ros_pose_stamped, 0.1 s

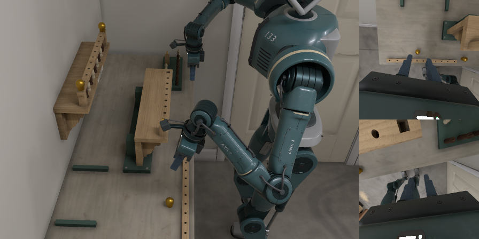R 350 -248 149, 1 0 -100, 1 -100 0, 26. L 397 329 223, 35 -5 -94, -17 -99 0, 36. Base. Camera 376 1169 1094, 1 -77 -64, -100 -3 2
right_pose: {position: {x: 0.3503, y: -0.2482, z: 0.1486}, orientation: {x: -1.000, y: -0.006, z: -0.003, w: 0.001}}
right_gripper: {position: 0.0261}
left_pose: {position: {x: 0.3971, y: 0.3290, z: 0.2235}, orientation: {x: 0.980, y: -0.083, z: 0.179, w: 0.013}}
left_gripper: {position: 0.0359}
base: {forward: 0.0000, left: 0.0000, turn_left: 0.000}

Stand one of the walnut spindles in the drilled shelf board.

right_pose: {position: {x: 0.3643, y: -0.3004, z: 0.1396}, orientation: {x: -1.000, y: -0.005, z: -0.003, w: -0.001}}
left_pose: {position: {x: 0.3972, y: 0.3291, z: 0.2234}, orientation: {x: 0.980, y: -0.083, z: 0.178, w: 0.012}}
base: {forward: 0.0001, left: -0.0001, turn_left: 0.000}
